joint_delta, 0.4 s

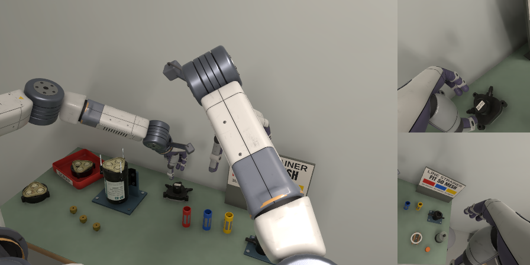R joints 104 53 -69 113 -101 98 -123, 514 -216 474, 0 0 -100, 100 0 0, 96, tips 15 -12 123, 21 106 124, 4 106 125, -13 107 122, -28 104 102. L joints 85 19 -111 60 58 -53 78, 736 150 111, 0 -1 -100, -96 -30 1, 46, tips 15 -16 124, 24 -77 125, 6 -78 125, -10 -41 66, -21 -39 59. Torso joints 762. Camera 13 -544 875, 66 55 -52, 67 -74 6

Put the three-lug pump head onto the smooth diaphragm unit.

R500500500500500500500500 L469437508414488432593500t500500500i500500500m500500499r500500500l500500500
